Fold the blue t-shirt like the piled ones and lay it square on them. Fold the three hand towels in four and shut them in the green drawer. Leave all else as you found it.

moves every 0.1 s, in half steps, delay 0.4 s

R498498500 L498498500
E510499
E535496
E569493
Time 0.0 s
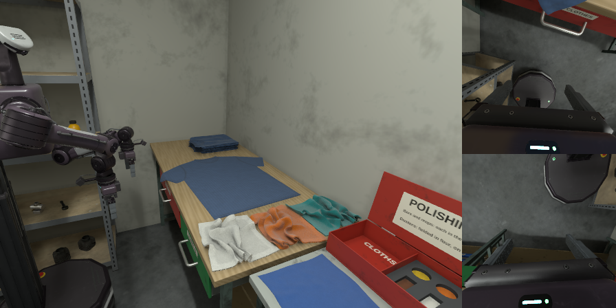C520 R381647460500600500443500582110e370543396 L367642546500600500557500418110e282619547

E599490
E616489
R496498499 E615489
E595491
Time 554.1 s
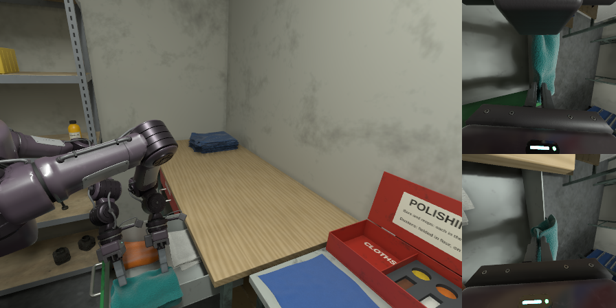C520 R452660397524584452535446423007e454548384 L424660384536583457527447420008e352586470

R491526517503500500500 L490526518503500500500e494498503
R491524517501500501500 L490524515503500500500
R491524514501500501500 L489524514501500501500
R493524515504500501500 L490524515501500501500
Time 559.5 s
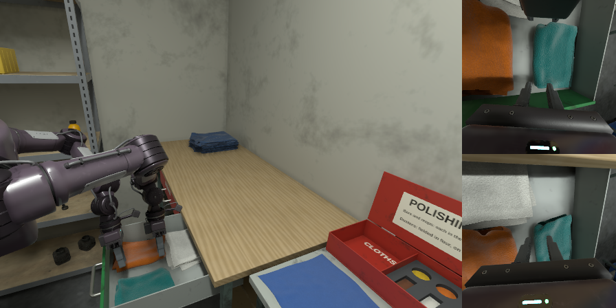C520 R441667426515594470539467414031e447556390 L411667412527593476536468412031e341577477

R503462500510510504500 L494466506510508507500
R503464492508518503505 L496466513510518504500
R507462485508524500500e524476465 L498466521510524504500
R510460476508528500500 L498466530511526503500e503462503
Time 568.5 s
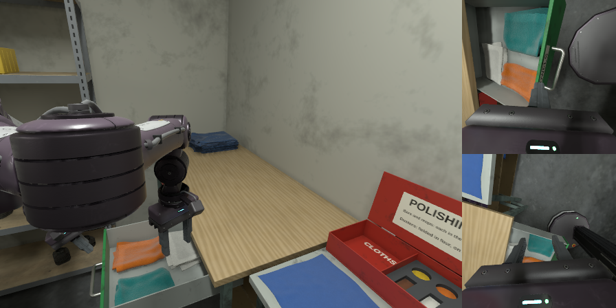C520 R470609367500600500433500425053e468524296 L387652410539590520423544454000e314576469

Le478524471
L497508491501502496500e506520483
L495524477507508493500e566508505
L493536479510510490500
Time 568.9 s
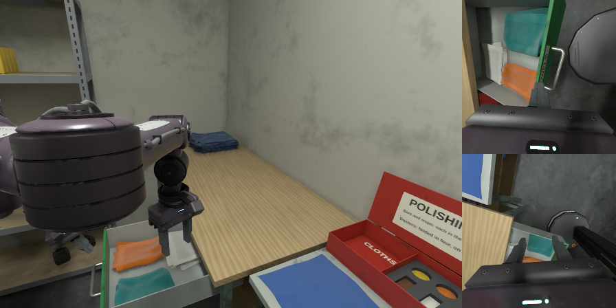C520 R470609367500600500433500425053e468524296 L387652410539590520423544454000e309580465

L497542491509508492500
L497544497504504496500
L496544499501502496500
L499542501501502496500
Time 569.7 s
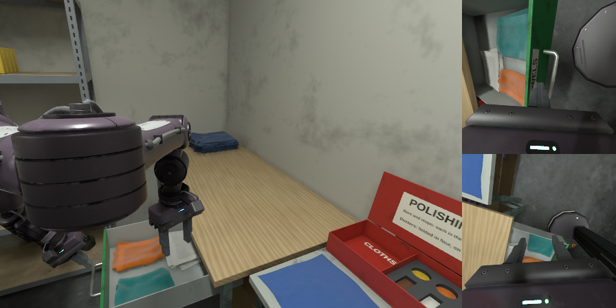C520 R470608367500600500434500425053e468524296 L386665406547585523423553463000e319586461

L503516503501502499500
L501508501
hold
L497500500
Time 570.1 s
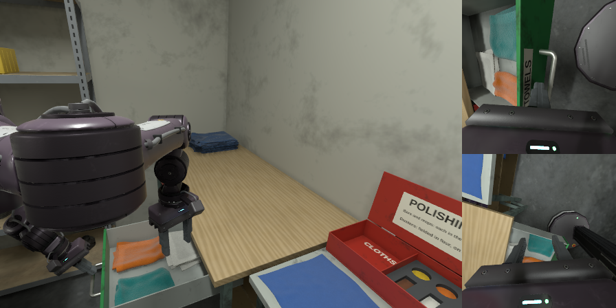C520 R470609367500600501433500425053e468524296 L388673407550584523424554465000e318588459

hold
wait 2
L499498501
L501500501
L507500504
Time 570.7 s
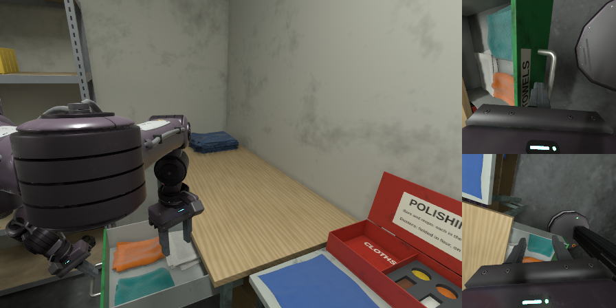C520 R470609367500600500433500425053e468524296 L389675408550584523424555465000e318589458

L510500504
L513500507
L515500510
L520498512501498499500
L525498512501498496500
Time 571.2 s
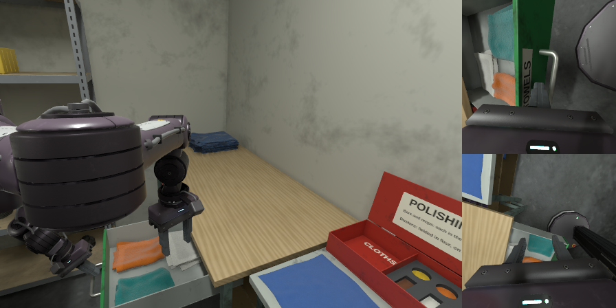C520 R470608367500600500433500425053e468524296 L390675408550584523424555465000e318589458

L538498519501500493500
L548498523501500493500
L549498525501500493500
L548498523503500492500
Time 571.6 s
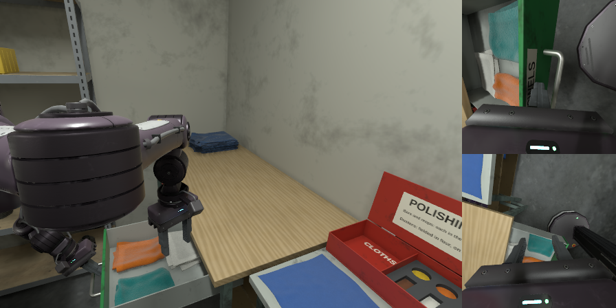C520 R470608367500600501434500425053e468524296 L392675409549584523424554465000e318589458

L548498523
L548498523503500492500
L548498523
L548498523504500493500e523500500
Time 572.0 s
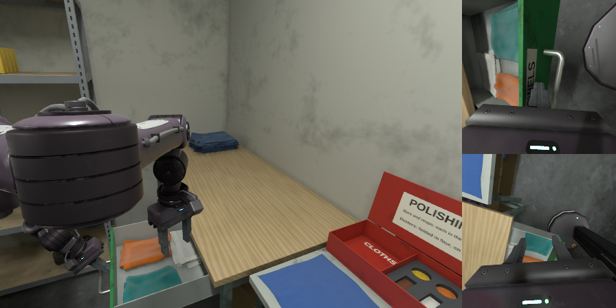C520 R470608367500600500433500425053e468524296 L399675412551582524425557466000e318589458

L548498523503500492500e524500499
L548498523503500492500
L548498523
L546498522501500493500
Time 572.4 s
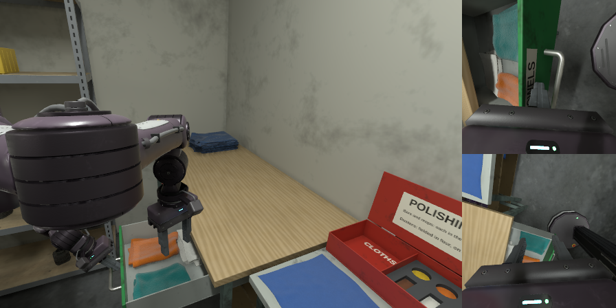C520 R470608367500600500433500425053e468524296 L406675416554581525427559466000e320589457

L546498522503500492500
L546498522
L548498523503500494500
L546498522503500494500
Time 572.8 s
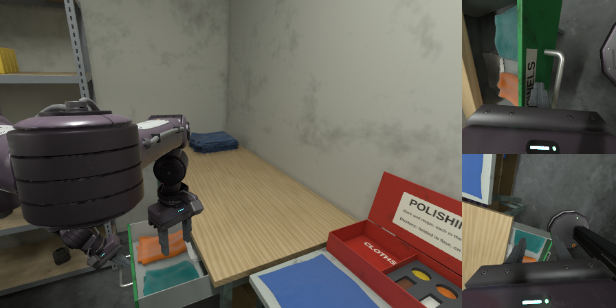C520 R470608367500600500433500425053e468524296 L413675419556579526428562467000e324590457

L546498522503500492500
L546498522
L546496522501500493500
L546496522501500493500
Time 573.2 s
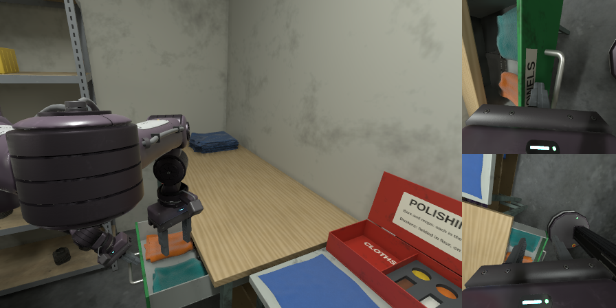C520 R470608367500600500433500425053e468524296 L421676423558577527430564468000e326590456

L548496523503500494500
L548496523503500494500
L546496522503500492500
L546496522
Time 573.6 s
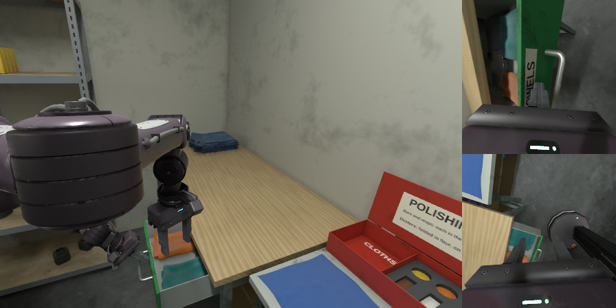C520 R470608367500600500433500425053e468524296 L428676426560575528432566469000e329591455

L546496522501500493500
L546496522501500493500
L546496522503500494500
L546496522503500494500
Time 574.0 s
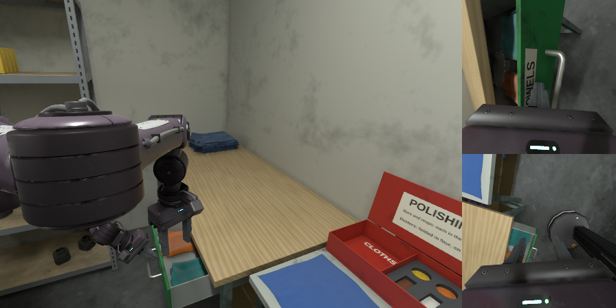C520 R470608367500600501433500425053e468524296 L435676429562573529434569470000e333591453

L545496520501500493500
L545496520
L545496520501500496500e531494492
L542496520503500494500
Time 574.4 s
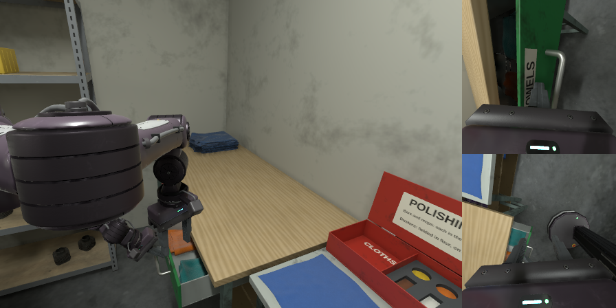C520 R470608367500600501433500425053e468524296 L442676433563571530435570471000e337592451

L541496519
L537496517500500494500
L535496516
L531496514501500496500
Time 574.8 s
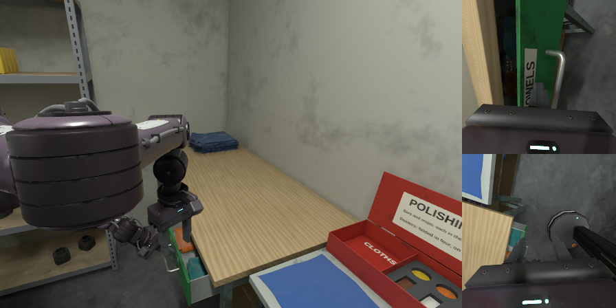C520 R470608367500600501433500425053e468524296 L450676436565570530436571471000e342591450

L530496513
L525496512501500496500
L521496510
L517496509
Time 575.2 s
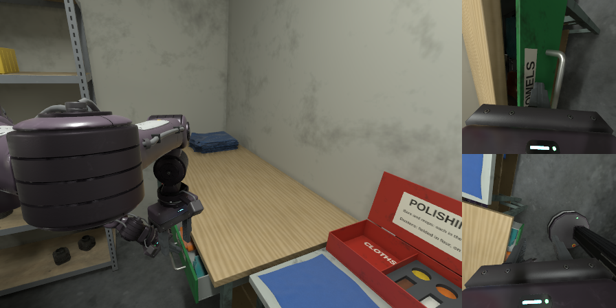C520 R470608367500600501433500425053e468524296 L455676439566569531438573471000e346591448

hold
hold
hold
L513496507
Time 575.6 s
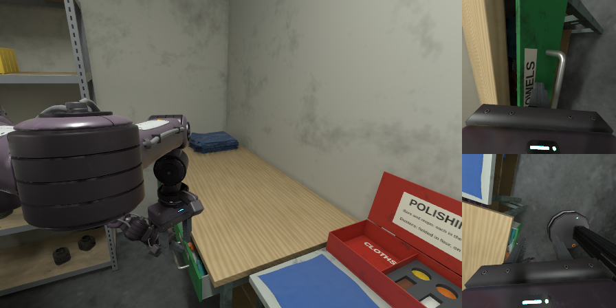C520 R470608367500600501433500425053e468524296 L458676440566568531438573471000e348591447

L515494507
L517494509501502496500
L521494510
L523494512
L523494512
L523494512
L523494512
